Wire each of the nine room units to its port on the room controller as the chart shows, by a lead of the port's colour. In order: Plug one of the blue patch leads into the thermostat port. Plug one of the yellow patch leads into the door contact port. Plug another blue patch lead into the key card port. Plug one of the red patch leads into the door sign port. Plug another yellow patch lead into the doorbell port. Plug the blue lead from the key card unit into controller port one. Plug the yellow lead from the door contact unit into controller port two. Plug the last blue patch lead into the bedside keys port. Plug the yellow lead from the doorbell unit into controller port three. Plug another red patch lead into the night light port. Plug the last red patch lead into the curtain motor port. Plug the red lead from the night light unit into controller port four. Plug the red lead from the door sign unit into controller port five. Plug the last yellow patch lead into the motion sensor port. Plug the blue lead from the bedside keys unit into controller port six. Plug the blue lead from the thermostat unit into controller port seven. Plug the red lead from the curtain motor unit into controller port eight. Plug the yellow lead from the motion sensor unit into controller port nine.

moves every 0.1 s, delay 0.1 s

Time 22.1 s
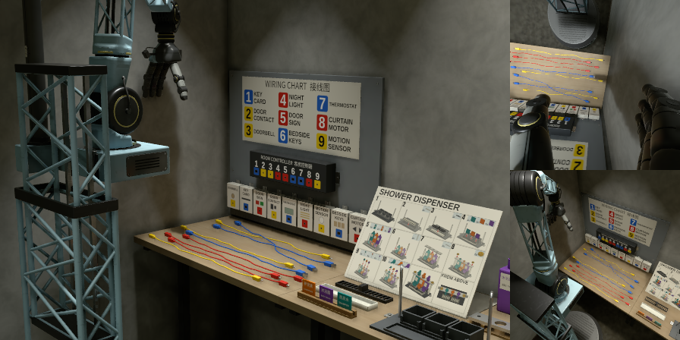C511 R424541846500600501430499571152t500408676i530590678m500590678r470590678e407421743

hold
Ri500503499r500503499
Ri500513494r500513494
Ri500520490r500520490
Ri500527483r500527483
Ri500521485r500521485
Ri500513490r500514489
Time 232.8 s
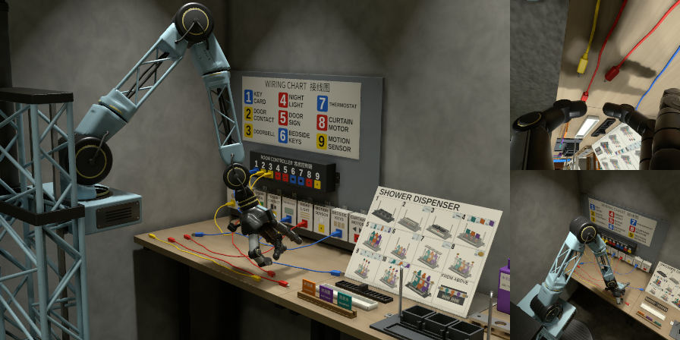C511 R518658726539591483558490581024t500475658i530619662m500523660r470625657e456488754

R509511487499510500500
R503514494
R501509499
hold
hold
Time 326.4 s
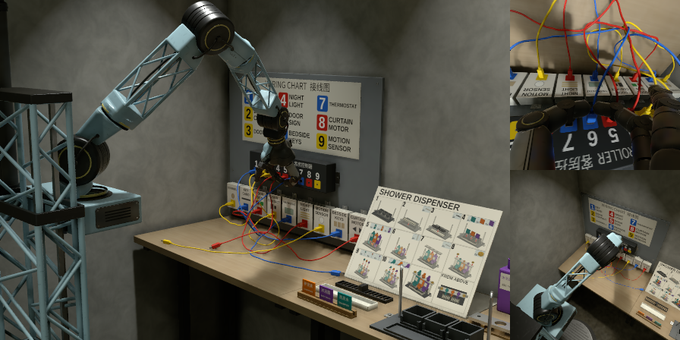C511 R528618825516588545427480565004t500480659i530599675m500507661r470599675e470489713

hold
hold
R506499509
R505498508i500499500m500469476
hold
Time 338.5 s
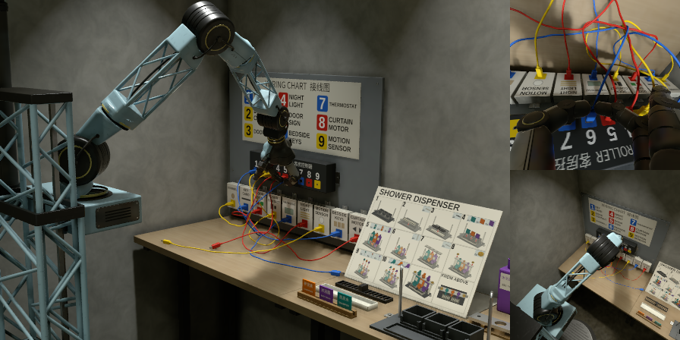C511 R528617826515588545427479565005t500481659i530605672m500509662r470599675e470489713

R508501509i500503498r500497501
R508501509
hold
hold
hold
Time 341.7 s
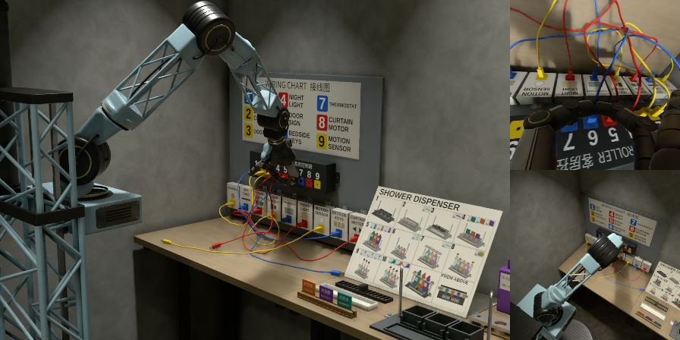C511 R528617824515587546426479564000t500487658i530624657m500509661r470625657e470489712

R503501504t500504498i500497502r500495505
R504501504i500497502r500496503
R505500504t500505498i500498502m500491496r500499501
R505500505i500495504r500498501
R505500506i500494505m500490495r500497502
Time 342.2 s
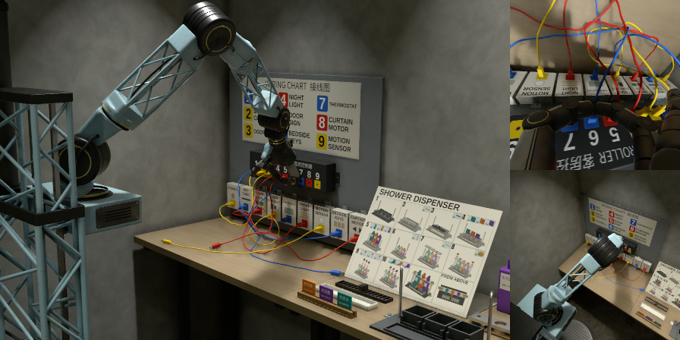C511 R528618825515588546426479564000t500487658i530621660m500508660r470620661e471489712

R505500506t500506497i500498502m500489495
R505500504r500496503
Rt500503499m500493497
Ri500504497r500499501
R505500504
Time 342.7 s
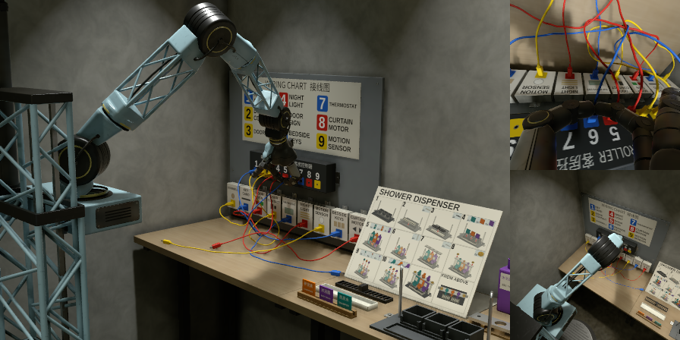C511 R529617826515587546426479564000t500487658i530617664m500508660r470614665e471490713

Ri500503497r500502499
hold
hold
R501502502t500502499m500494498r500501499
R498502500t500496500i500503498m500502499r500504497
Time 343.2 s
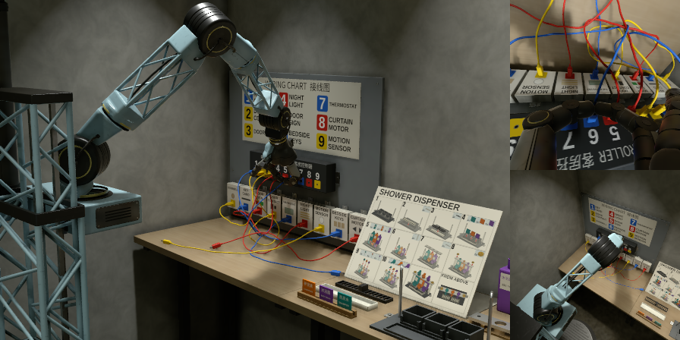C511 R529617826515587546426479564000t500487658i530620661m500508660r470617664e471489713

R498502500t500490501i500504497m500511499r500507494
R499501500t500489502i500504497m500514500r500507494
R498499498t500492500m500512501
R497498497m500506500
Rm500502500
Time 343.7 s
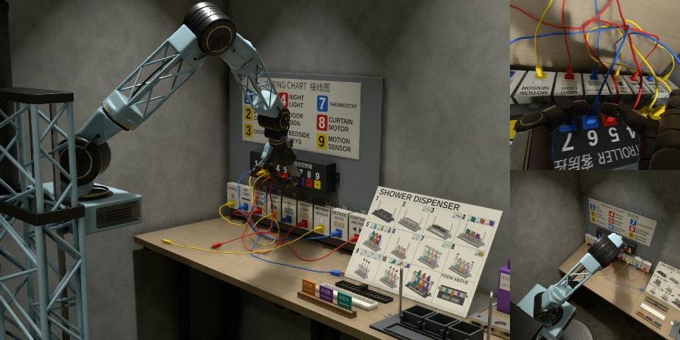C511 R528617825515587546426479564021t500477659i530624658m500522660r470624658e470489712

hold
hold
hold
R496494495
R492488488
R489480477
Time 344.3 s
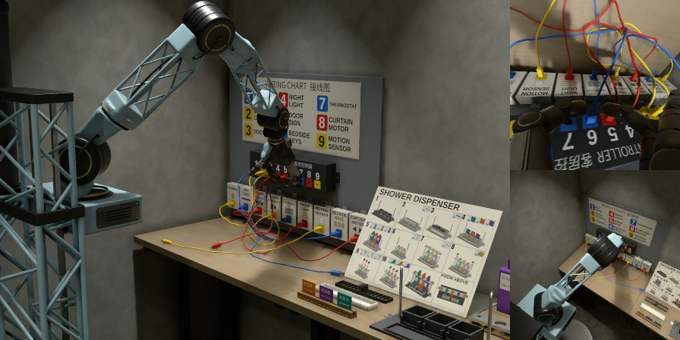C511 R526615823515587546426479564023t500476658i530623658m500523660r470624657e468486710

R490475467
R497473455500501500500e472478467
R505477446500502500500e468477473
R514493444499507500500e475483481
R521511445499513500500e486491490
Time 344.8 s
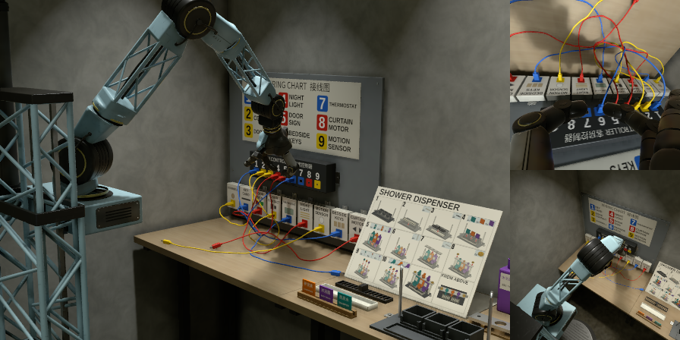C511 R525604802518587545428480566023t500476658i530623658m500523660r470625657e454475696

R526526449498517500500e495496502
R527532453497519499500
R526537459497520499500
R526539461497521499500
R527541462496521499500e512508536
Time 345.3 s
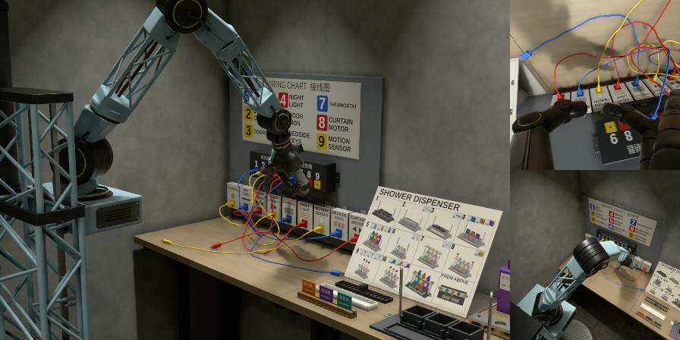C511 R539620776531588535453482586023t500476658i530623658m500523660r470625657e456476702

R528541463496522499500e516512539
R528543463496522499500e518516545
R528543463496522499500e519519550
R527543463496522499500e520524554
R527542464496522500500e520529554
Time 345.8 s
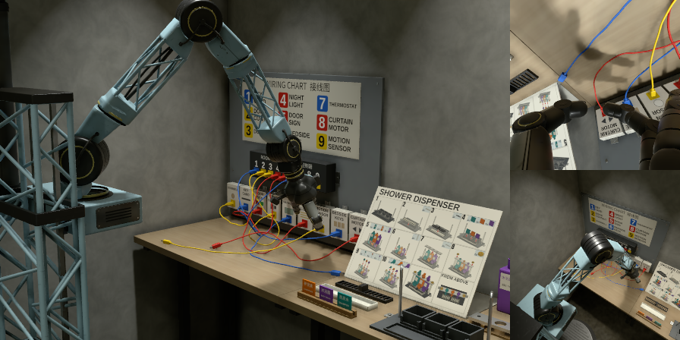C511 R555645754541590514494487599023t500476658i530623658m500523660r470625657e467486721

R524540469496519500500
R520535475497515499500
R513528485498509499500
R505521494
R501511499499501499500
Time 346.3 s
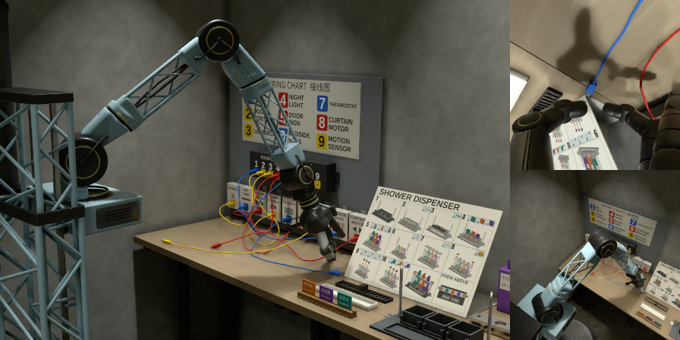C511 R564661742542591503516490598023t500476658i530623658m500523660r470625657e476500735

R500504500
hold
hold
hold
R499493502500501500500
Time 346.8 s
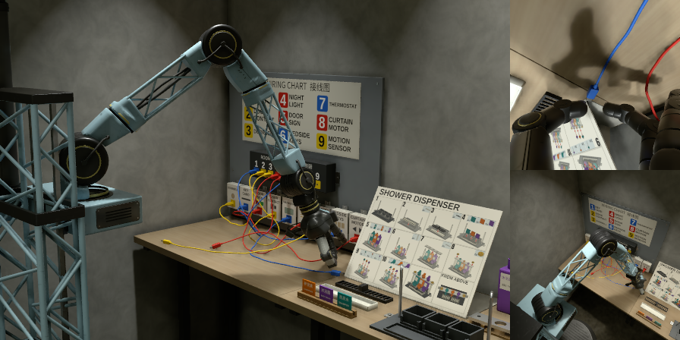C511 R564663742543590502516490598023t500476658i530623658m500523660r470625657e476501737

R499486503500503500500
R499485503499506500500
R500490503499507500500
R500495503500508500500
R500498500500509500500
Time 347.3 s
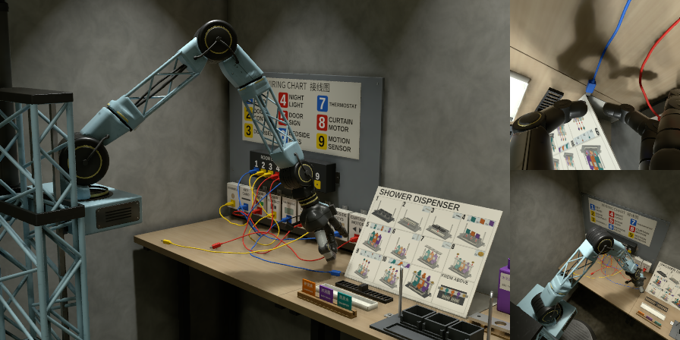C511 R564658744543590498525491596023t500476658i530623658m500523660r470625657e472498742

R500499500500508500500
R500501501499508500500
R500504500499508500500
R500508501500507500500
R500512500500504500500
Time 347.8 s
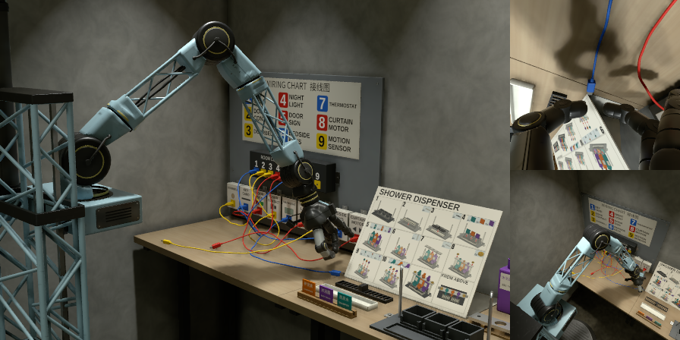C511 R563659744542590491539491592023t500476658i530623658m500523660r470625657e471500750

R500513499
R499509500
R500503500
hold
hold
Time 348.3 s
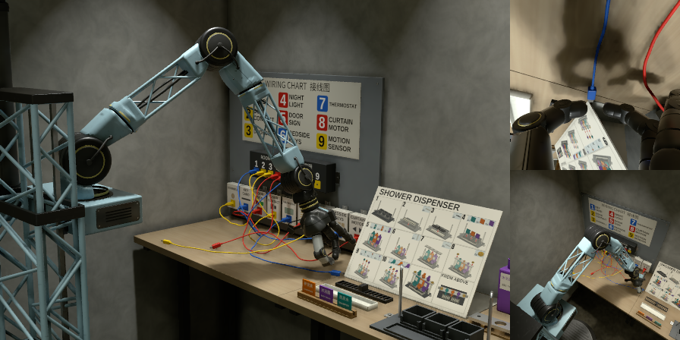C511 R563663744542590490541491591023t500476658i530623658m500523660r470625657e472503752

R500508500
R499515499
R499518499
R500515499
R500513500
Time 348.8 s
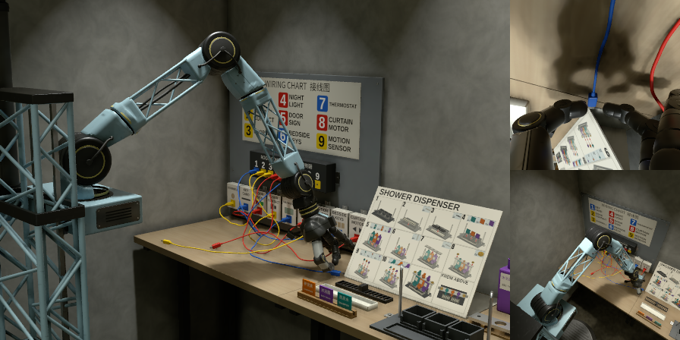C511 R563669743541591490541491591023t500476658i530623658m500523660r470625657e475508754

R500511500
R500506500
hold
hold
Rt500504501m500497500
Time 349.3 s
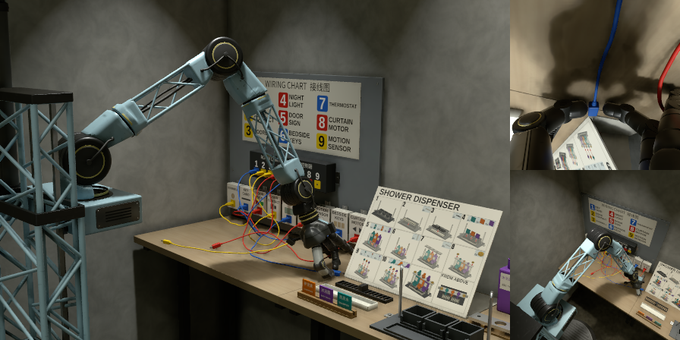C511 R563672743542590490541491591023t500476657i530623658m500523660r470625657e476510755

Rt500505501m500495500
Rm500495500
R500502501t500503500m500495500
Rt500498500m500499500
Rt500500499i500500499m500496498r500499501
Rt500502499i500496504m500495497r500494505
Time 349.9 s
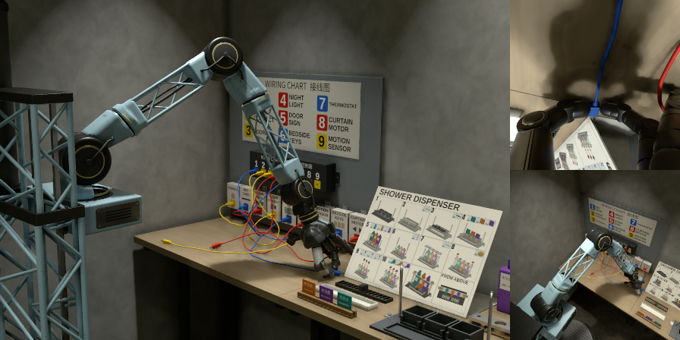C511 R564672743542590490541491591015t500480657i530623658m500518660r470625657e476510755

Ri500493506r500491507
Ri500493505r500492507
Ri500492506r500492506
Rr500492506
Ri500492506
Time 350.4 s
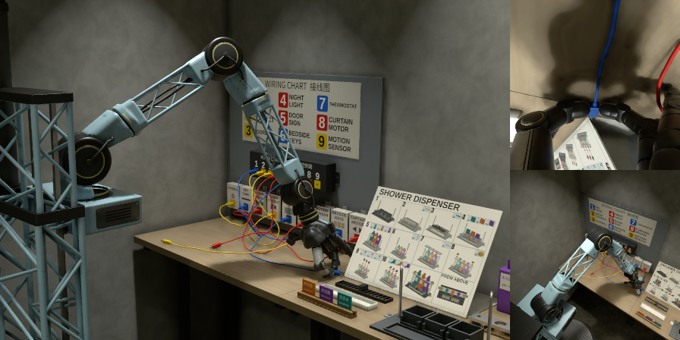C511 R564672744542590491541490591013t500480657i530618663m500517659r470613666e476510755

R499502499499500500500r500495503
hold
hold
R500494499i500492506r500497502
R500486499
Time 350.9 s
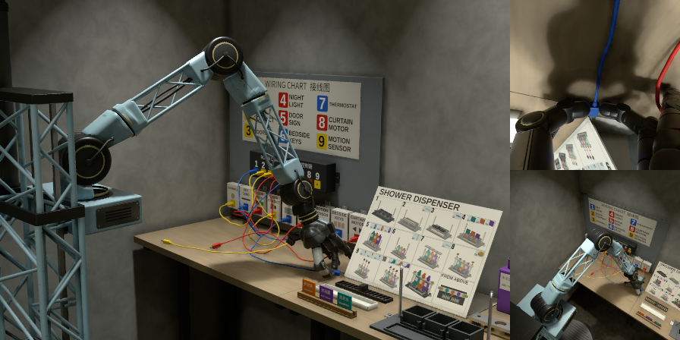C511 R563672744542590491541490591013t500480657i530616664m500517659r470607670e476509754

R500478499
R500475500i500500499m500497499r500500499
R500474500t500501500i500504497r500503498
R500475500i500503498
R500477500i500499500r500504498
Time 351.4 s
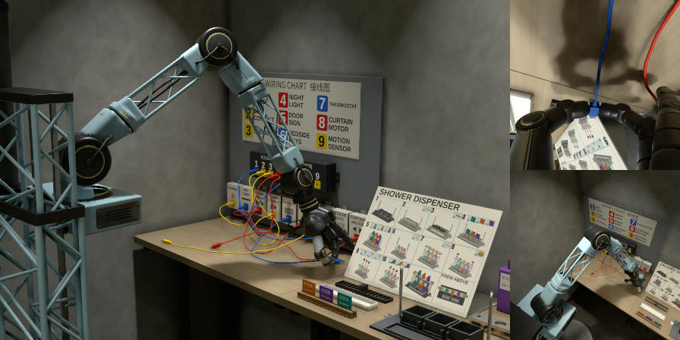C511 R563660743542590490541491591014t500480658i530612667m500517659r470606671e470500751

R500482500i500500499r500502498
R501490500i500500499r500502498
R500497500i500499500
hold
hold
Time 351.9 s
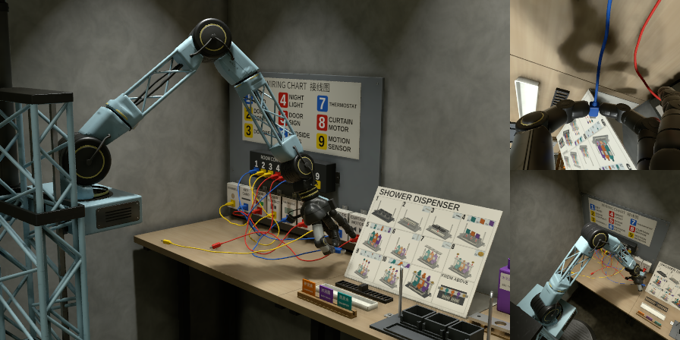C511 R563654743542590490541491591014t500480658i530610667m500517659r470610668e468497749

R495494505500497500500t500504498i500501500m500495498r500501500
R490486512500493500500t500506497i500498502m500490496r500498502
R482474520500488500500t500509495i500494504m500486493r500493504
R476466526499484501500t500511494i500492505m500484491r500493504
R471459531499481501500t500512494i500492505m500482490r500493504
